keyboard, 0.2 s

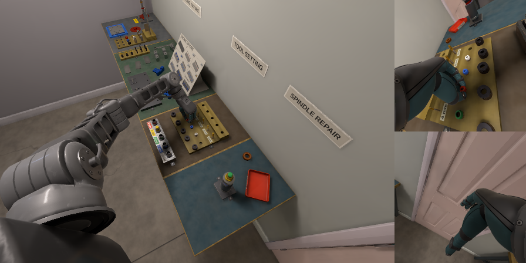R 345 300 -345, 0 100 0, 89 0 45, 96, tips 15 -12 123, 21 106 124, 4 106 125, -13 107 122. L -50 754 590, 0 100 0, -83 0 55, 5, tips 15 -35 123, 24 -60 125, 6 -51 123, -10 -41 63. Base. Head 63 56. Camera 784, 0 83 56, 100 0 0

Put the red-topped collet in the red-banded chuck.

L> r1 x5 thumb 1 1 0 index 0 1 0 ring 0 0 -1
